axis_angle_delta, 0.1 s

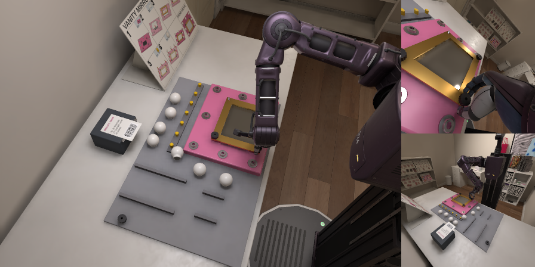R 342 -89 66, 1 11 -99, -13 -99 -11, 29, tips 13 18 105, 20 60 106, 5 60 105, -8 34 55, -18 33 50. Base. Camera 382 518 943, 15 -56 -82, -95 -31 4

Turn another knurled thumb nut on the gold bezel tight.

position: 0.0 0.0 0.0; rotation: -0.04 0.02 -1.00 0.4; gripper: 1.9; thumb: 0.0 0.5 0.0; index: 0.0 -0.6 0.0; middle: 0.0 -0.5 0.0; ring: 0.0 0.0 0.0; little: 0.0 0.0 -0.1
base: 0.0 0.0 0.0
